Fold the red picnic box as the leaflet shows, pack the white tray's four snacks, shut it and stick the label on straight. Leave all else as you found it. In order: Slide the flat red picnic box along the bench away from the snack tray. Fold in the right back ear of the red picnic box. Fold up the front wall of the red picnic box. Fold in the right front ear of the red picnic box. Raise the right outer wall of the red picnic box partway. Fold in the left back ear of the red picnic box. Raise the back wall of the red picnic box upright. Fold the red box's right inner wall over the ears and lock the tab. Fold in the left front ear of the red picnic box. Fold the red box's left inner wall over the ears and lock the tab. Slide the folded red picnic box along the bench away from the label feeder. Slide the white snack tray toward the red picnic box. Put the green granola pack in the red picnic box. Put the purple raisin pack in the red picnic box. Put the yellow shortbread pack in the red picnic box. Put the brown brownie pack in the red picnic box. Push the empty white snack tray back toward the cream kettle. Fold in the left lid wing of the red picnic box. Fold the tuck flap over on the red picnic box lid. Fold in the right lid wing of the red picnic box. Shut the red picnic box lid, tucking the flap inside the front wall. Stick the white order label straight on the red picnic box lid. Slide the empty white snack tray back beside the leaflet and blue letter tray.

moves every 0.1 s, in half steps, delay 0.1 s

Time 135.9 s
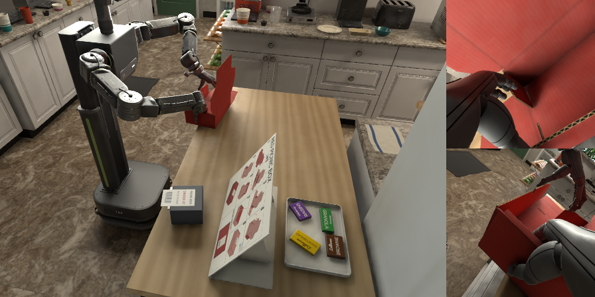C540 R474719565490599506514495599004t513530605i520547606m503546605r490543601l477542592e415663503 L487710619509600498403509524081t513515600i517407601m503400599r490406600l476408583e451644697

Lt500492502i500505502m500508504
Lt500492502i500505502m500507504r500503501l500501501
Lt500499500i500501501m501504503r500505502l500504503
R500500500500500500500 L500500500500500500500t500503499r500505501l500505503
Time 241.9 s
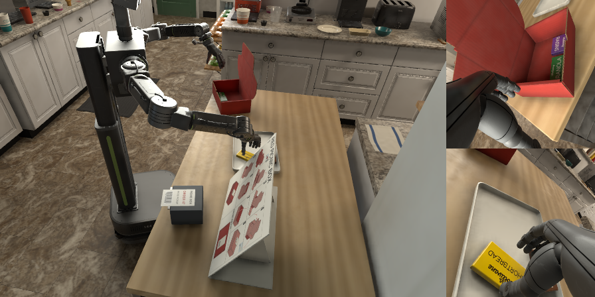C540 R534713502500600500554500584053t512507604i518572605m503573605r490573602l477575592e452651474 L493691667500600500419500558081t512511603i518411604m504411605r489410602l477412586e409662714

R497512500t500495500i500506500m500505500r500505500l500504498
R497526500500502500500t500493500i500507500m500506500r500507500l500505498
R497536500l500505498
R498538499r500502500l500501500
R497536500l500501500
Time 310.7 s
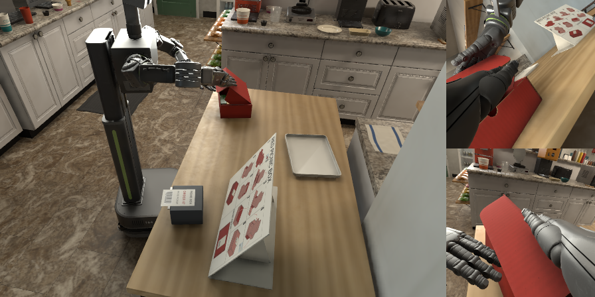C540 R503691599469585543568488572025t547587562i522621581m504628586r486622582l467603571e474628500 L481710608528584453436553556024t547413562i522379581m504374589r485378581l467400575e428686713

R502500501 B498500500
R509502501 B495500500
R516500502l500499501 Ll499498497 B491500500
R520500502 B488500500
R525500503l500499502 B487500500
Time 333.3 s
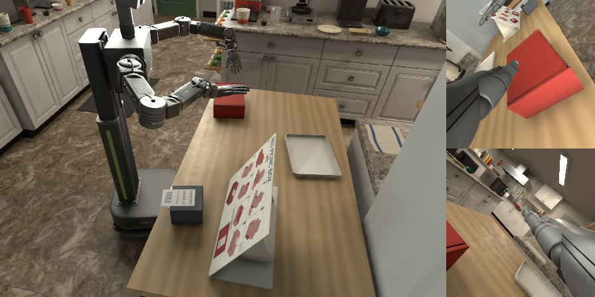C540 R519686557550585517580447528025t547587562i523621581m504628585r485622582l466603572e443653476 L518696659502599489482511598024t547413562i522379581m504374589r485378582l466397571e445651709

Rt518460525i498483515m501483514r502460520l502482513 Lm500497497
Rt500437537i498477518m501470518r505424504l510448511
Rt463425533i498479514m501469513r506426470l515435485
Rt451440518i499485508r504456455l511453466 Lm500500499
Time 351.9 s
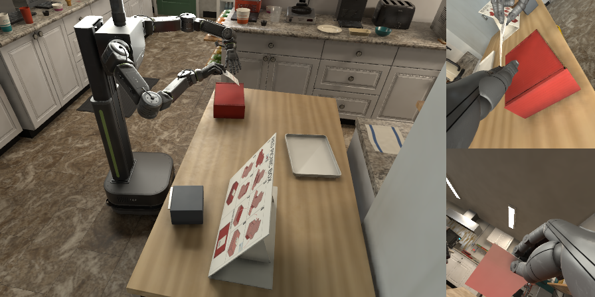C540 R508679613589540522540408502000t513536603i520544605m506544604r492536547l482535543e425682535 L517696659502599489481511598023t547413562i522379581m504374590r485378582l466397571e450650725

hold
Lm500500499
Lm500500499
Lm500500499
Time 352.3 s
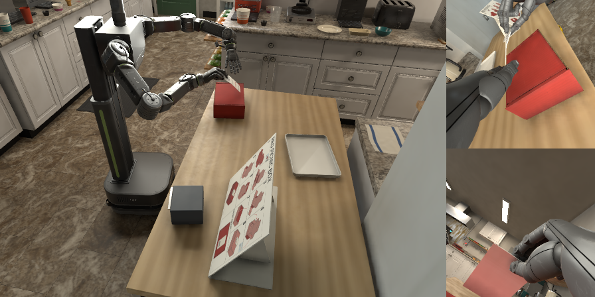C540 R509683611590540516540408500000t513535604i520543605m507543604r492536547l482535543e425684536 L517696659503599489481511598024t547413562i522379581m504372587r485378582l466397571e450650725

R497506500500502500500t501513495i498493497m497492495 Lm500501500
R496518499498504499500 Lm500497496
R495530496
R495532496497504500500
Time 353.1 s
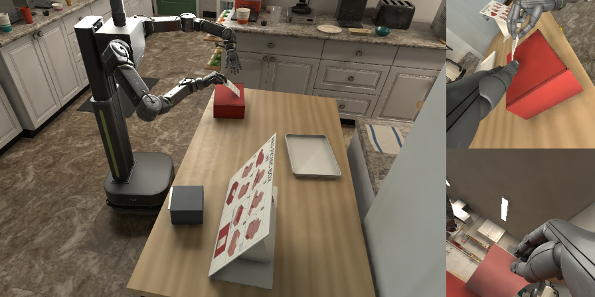C540 R508690610591540513541409500000t512535603i519544605m504543604r492536547l482535543e423688537 L517696659503599489481511598024t547413562i522379581m504374589r485378582l466397571e450650725

R482530501
R483530500
R486532499
R487532501e495508504 Lm500501500
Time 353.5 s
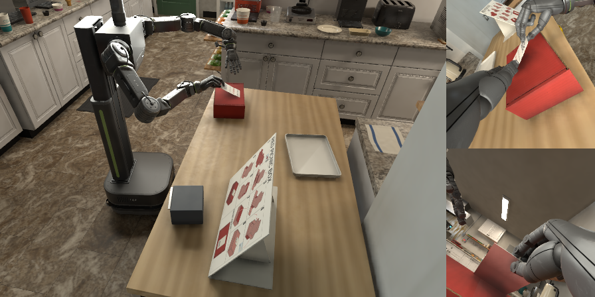C540 R505695610591540513541409500000t512535603i519544605m504543604r492536547l482535543e421690537 L517696659503599489481511598024t547413562i522379581m504374589r485378582l466397571e450650725

R489534502e496508505 Lm500497496
R492534501e498510506
R493528500e498510506
Lm500497496
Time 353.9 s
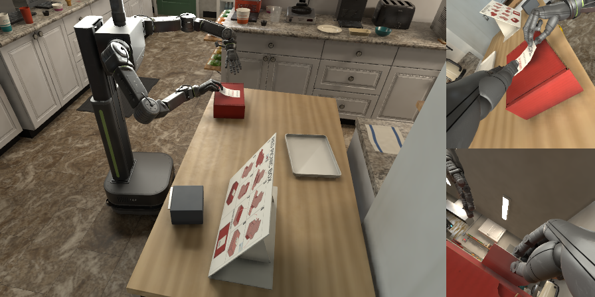C540 R504701610591540513541409500000t512535603i519544605m504543604r492536547l482535543e420691538 L517696659503599489481511598023t547413562i522379581m504374590r485378582l466397571e450650725

R497506500 Lm500501500
Lm500498497
Lm500497496
hold
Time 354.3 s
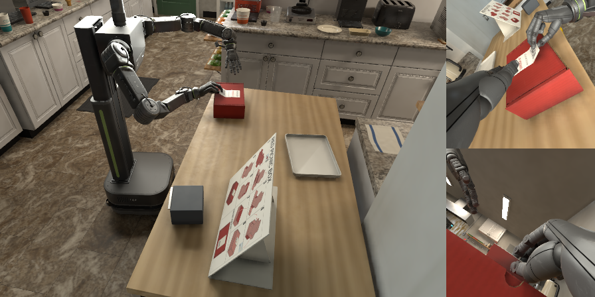C540 R504703610591540513541409500000t512535603i519544605m504543604r492536547l482535543e420692538 L517696659503599489481511598023t547413562i522379581m504376591r485378582l466397571e450650725

L497500493
L496514458m500497496
L494528416
L492540385
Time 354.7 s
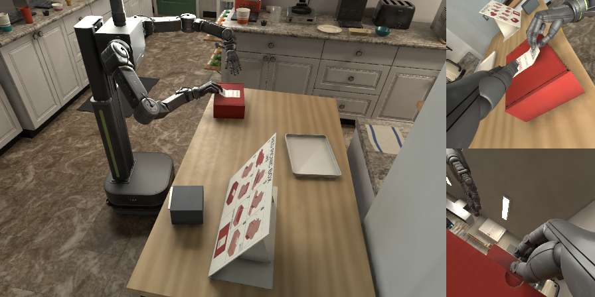C540 R504703610591540513541409500000t512535603i519544605m504543604r492536547l482535543e420692538 L517698653502599489481511598023t547413562i522379581m504374589r485378582l466397571e452652721

L490544374500500500500e525518414
L491548397
L493554428
L494554464
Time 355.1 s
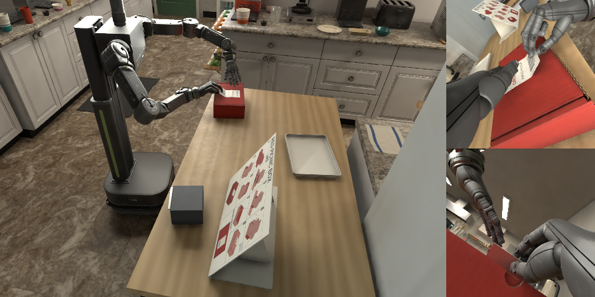C540 R504703610591540513541409500000t512535604i519544605m504543604r492536547l482535543e420692538 L516705637502599489481511598024t547413562i522379581m504374589r485378582l466397571e455654711

L496552485
L497548498
L497546500m500498497
L496536502m500503503
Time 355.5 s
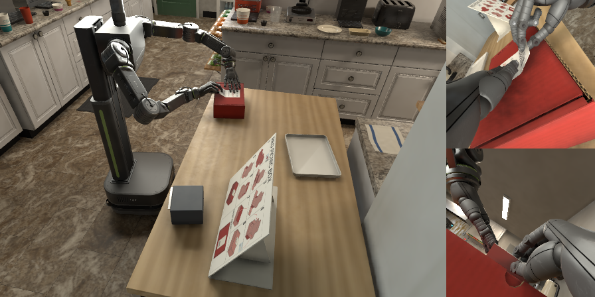C540 R504703610591540513541409500000t512535604i519544605m504543604r492536547l482535543e420692538 L516713633503599488481513597026t547413562i522379581m504369583r485377581l466397571e455659707

L496530499m500504504
Lm500504505r500503504
Lm500505505r500504505
Li500504504m500506506r500505506
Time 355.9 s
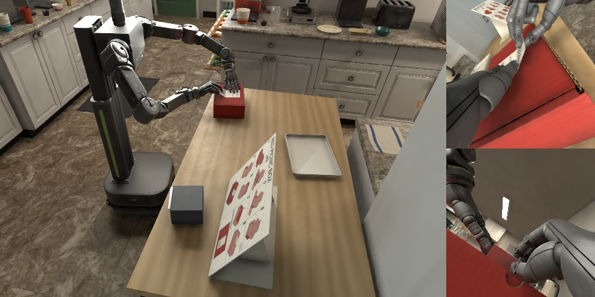C540 R503703610591540513541409500000t512535604i519543605m504543604r492536547l482535543e420692538 L516715633504599484481517597029t547413562i522377578m504367580r485375578l466397571e455662708

Li501504505m500506506r500506507
R500496500t501507498i499496499m500496498 Li501504505m500507507
R501492498t499500500i500499500m500499500 Li501505507m500507507
R503488500t500499500i500501500m500501500 Lm500507507r501506507
R504486498t500499500i500502500m500502500 Li501505506m500507506r501507508
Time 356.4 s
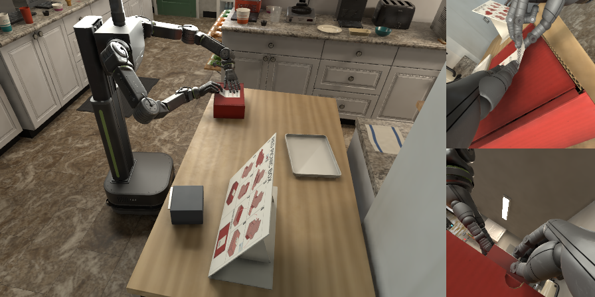C540 R504702610591540513541409500000t511534604i519544605m504543604r492536547l482535543e420692538 L516715633505598483481517597028t547413562i522377578m503367580r485375578l466397571e455662708

R504488498t500499500i500503500m500503500 Lr501508508
Rt501498499i500504500m500503500 L497518500i501506506m500506505r501508509
Rt501492499i500509500m500509500r500500502l500500501 L497518500i501506507m500508508
R500498500t501491499m500508501r500499503l500498505 Lt500500501i501505506m500507508r501507508
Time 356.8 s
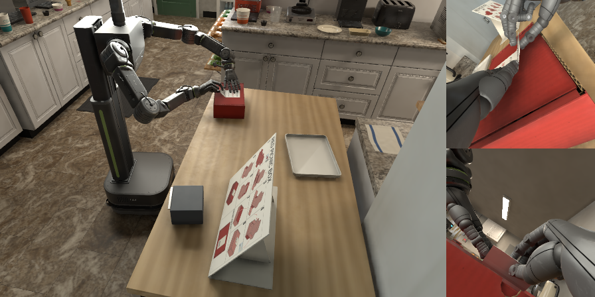C540 R504701610591540513541409500006t512529604i519547605m504547604r492536547l482535543e420691538 L516714633504598483481517597027t547413562i523378579m504368580r485376579l466397571e455662708

R496498499t501492499m501507501l500499503 Li500507506r501509509
R490498500t501495500i501503500r500499505 Li500506505m500507508r501509510
R483498500r500499504l501500501 Lm500507509
R477498501t502501500r500499504 Lm500508510
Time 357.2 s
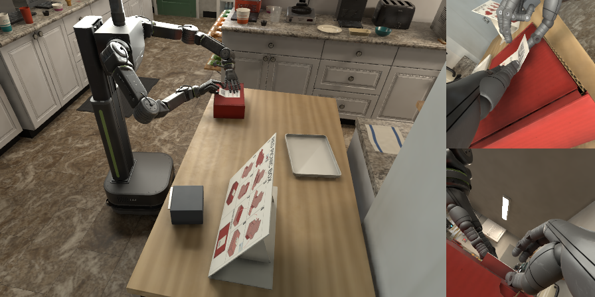C540 R504700610591540513540409500023t512519604i520554605m505555605r492535551l481534546e420691538 L516714633504599483481517597027t547413563i523378579m504368580r485377579l466397571e455662707

R473498500r500500502l500500501 Li499510509r500510511
R470498500t502502500r500500502l500500501 Li499507508m499509511
R476498500t501503500r500500501l500500501 Lm498511512r498511511
R481498499t501504499l500500501 Li497507507m496511512
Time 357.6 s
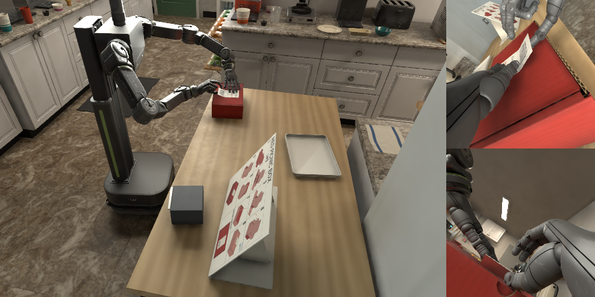C540 R501700610591540513540408500024t513519605i520555605m505555605r492534555l482533548e419692537 L516714633505598483482517597026t547413563i525379580m506368581r488377580l466397571e455662708

Rt501504499l500500501 Li496507508m496510511r497511510
Rt499502500l500500501 Li496505506m496510511r496510509
Lm496509510r497510509
Li497506507
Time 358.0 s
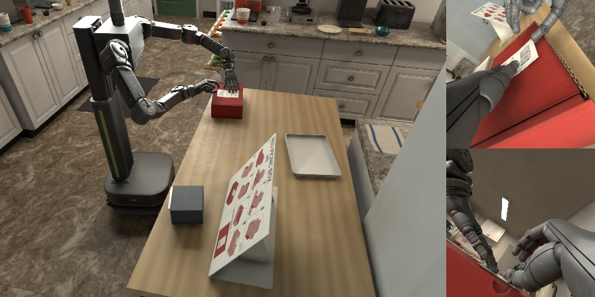C540 R498700610591540513540409500020t513523604i520555605m505555605r492534555l482533549e418692536 L515714633505598483482517597026t547413563i523379581m505369583r486378581l466397571e455662707

Li497507508r497511510
Rl501500501 Lm496511511
R504502501 Li496507507m496511512
R506504502 Lm496511512r497511510
Lm496512512r497510510
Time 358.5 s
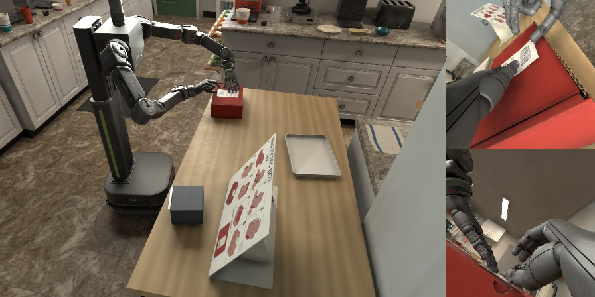C540 R498700610591540513540409500020t513523604i520555605m505555605r492534555l482533550e418692536 L515714633505598483483518597026t547413563i523380582m504369583r486379582l466397571e455662707

Lr497510510
Lm496513513r497511510
Lr497510510
Lm496513513
R501500498t500497500i500503500m500503500 Lr497510509
R489490487t500492500i500508500m500509500 Lr497509509
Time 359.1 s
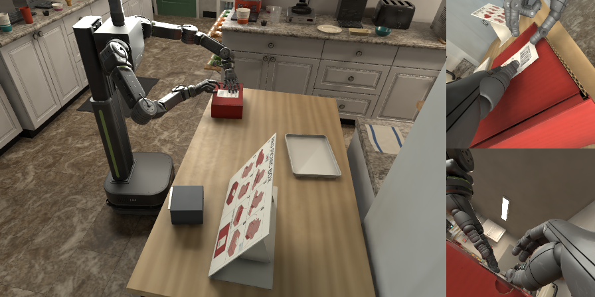C540 R499700610591540513540409500021t512523604i520556605m505556605r492534555l482533550e418692537 L515714632505598483483518597025t547413563i522380582m504370584r485379582l466397571e455663707

R474476471t500487500i500513500m500514500 L503522507m496514513
R466462448t500484500i500516500m500516500 L501504506514498508500
R468454425t500482500i500517500m500517500e457442434 L499482504514500508500r497511510
R475450408t500482500i500518500m500517500e447426427 L492464504513502507500i498505505m496514513r497512510e507456497
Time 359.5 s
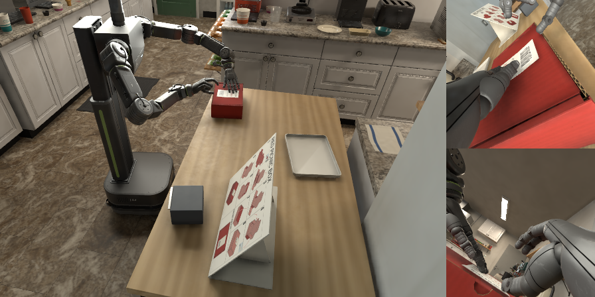C540 R495696605591540513541409500051t512508605i520571605m505572605r492534555l482533550e415689532 L515713632504599484483517597024t547413563i521381583m503371585r485380584l466397571e455662707

R484446397t500484499i499513500m500515500e440414427 L480452503511502505500r498510508
R488446390 L448462500508502503500i501498498m499510508
R493448384i500503499 L418480495i502495495m500506504r502496497
R496450379 L416508493i502495495m503493495r503492493
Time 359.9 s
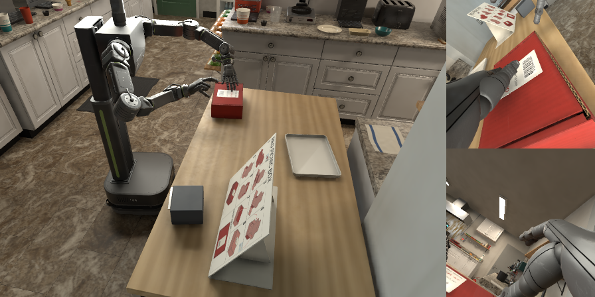C540 R493688587590541514541409500081t512491603i520587605m505589605r492534555l482533550e405676520 L511707632502599488485512598016t547413563i520384586m500384598r482390593l466397571e455656710

R500454381m500501500 L437530494m503490492r503492493
R502466412 L467548498m503491492r501493493
R502482452 L486554499m502495495
L494544501m501498497
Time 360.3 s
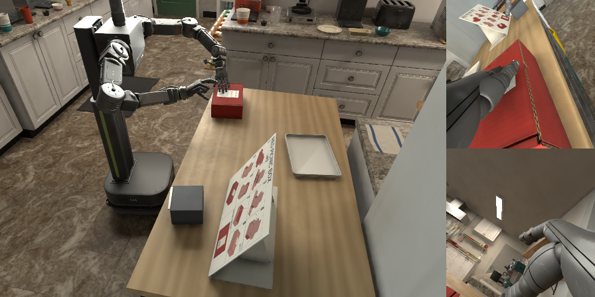C540 R493680568590540514541409500081t512490603i520586605m505590605r492534555l482533550e393660512 L501713631502599488484512598025t547413563i522380581m502370584r485379583l466397571e453656716

R500498497 Lm502501501r500499499
L497502500
L497472500m502505506e504472495
L497446510i501503504m502505507r501503504e504456505
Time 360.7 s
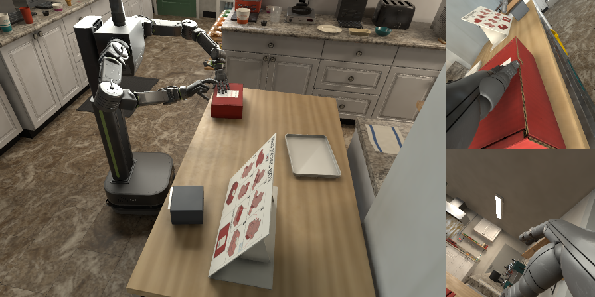C540 R493680568591540513541409500081t512490603i520587605m505590605r492534555l482533550e392660512 L501714631502599486484514598028t547413563i522378579m503367581r485376579l466397571e453658716

L496430526m502503504r501503503e498448520
Re502506501 L494432560i500501500m500501502r500501501
L491438590i500500499m499500500
L491448612
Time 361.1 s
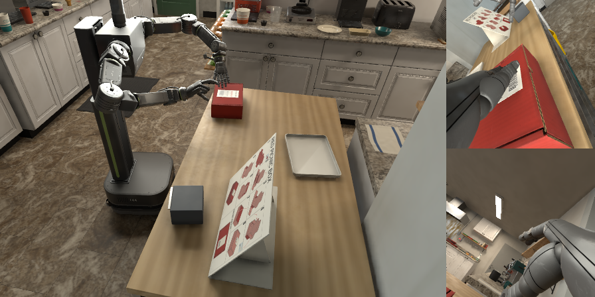C540 R493680568591540513541409500081t512490603i520587605m505590605r492534555l482533550e392661512 L501704637502599488484512598024t547413563i523381582m504371586r485379583l466397571e453651720

L489452621m499499498
L491452622m500498497
L489452621
L488452622m500498497
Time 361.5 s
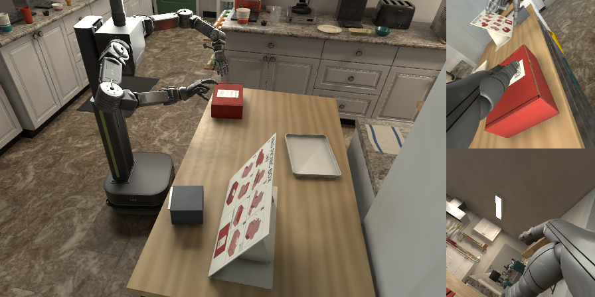C540 R493680568591540513541409500081t512490603i520587605m505590605r492534555l482533550e392660512 L499696656502599488484512598024t547413563i523380581m504373588r485379582l466397571e445648734

L489454618e447486563
L491466587
L496480549
hold
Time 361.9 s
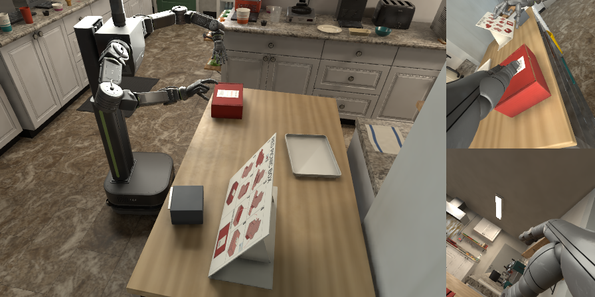C540 R493680568591540513541409500081t512490603i520587605m505590605r492534555l482533550e392661512 L498689674502599488485512598024t547413563i523380581m504373589r485379582l466397571e436645746

L499498504
hold
hold
hold
hold
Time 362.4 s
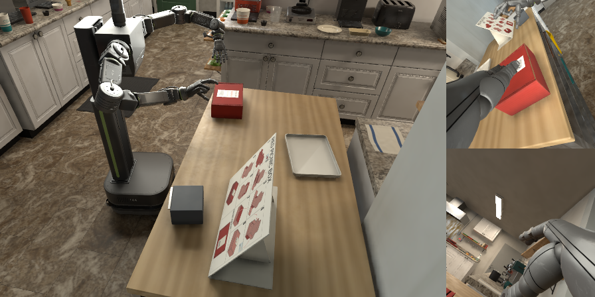C540 R493680568591540513541409500081t512490603i520587605m505590605r492534555l482533550e392661512 L498688675502599488485512598024t547413563i523380581m504373589r485379582l466397571e436645746

R494498501
R493498503 L498500503
hold
R496498502
L497498500
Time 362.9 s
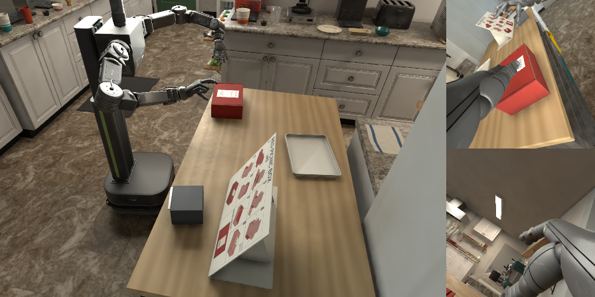C540 R492680568591540513541409500081t512490603i520587605m505590605r492534555l482533550e392660512 L498688675502599488485512598024t547413563i523380581m504373589r485379582l466397571e436645746

hold
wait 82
L507510545504486495500
L515520588507472493500
L522528622509462491500
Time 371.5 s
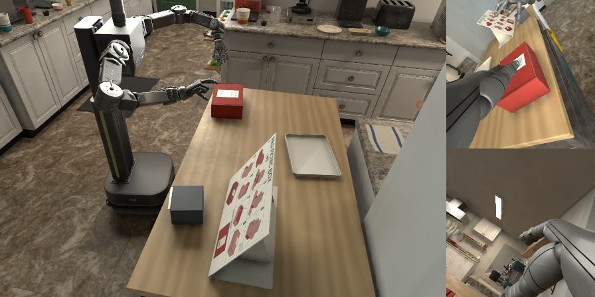C540 R492680568591540513541409500081t512490603i520587605m505590605r492534555l482533550e392660512 L499689678503599490481511598024t547413563i523380581m504373589r485379582l466397571e435646747

L524530634509460491500e444504546
L525530636509458491500e448504541
L525528636509458491500e449504537
L525526636510456490500e452504532
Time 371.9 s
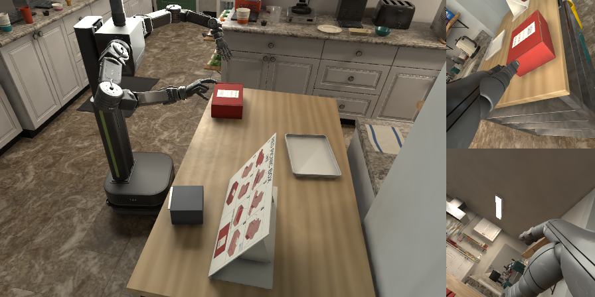C540 R492680568591540513541409500081t512490603i520587605m505590605r492534555l482533550e392660512 L504695703510599497456508590024t547413563i523380581m504373589r485379582l466397571e424647756

L523524635510456490500
L522520637510456490500
L520516636510456490500
L521514638510456490500
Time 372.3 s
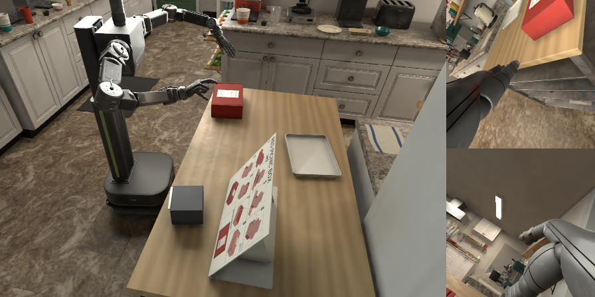C540 R492680568591540513541409500081t512490603i520587605m505590605r492534555l482533550e392660512 L508699726515599505435506576024t547413563i523380581m504373589r485379582l466397571e417648761

L521514638510456490500
L520514636510456490500e483502510
L518514629510458490500e488502506
L513508591507472493500e496498502
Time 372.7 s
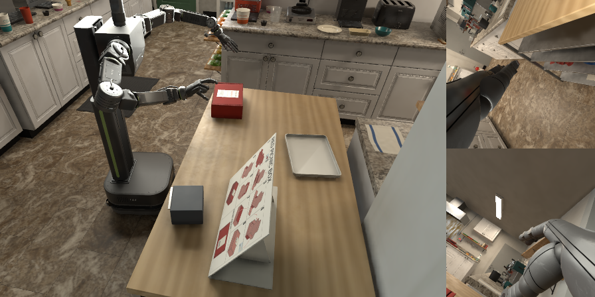C540 R492680568591540513541409500081t512490603i520587605m505590605r492534555l482533550e392660512 L511701747518598513420507560024t547413563i523380581m504373589r485379582l466397571e413649762

L506502549
L501498516502494497500
L499498502501498498500
hold
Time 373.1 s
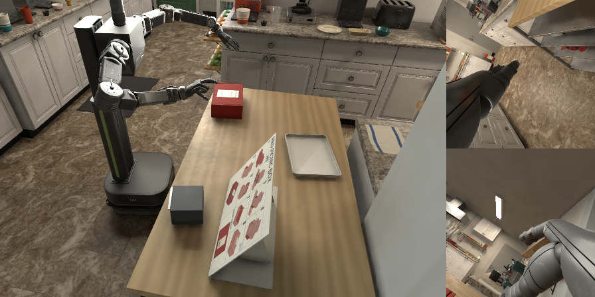C540 R492680568591540513541409500081t512490603i520587605m505590605r492534555l482533550e392660512 L513702756519597517415507552024t547413563i523380581m504373589r485379582l466397571e413649762

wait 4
B501499498
B505496492
B510491482
B515485472
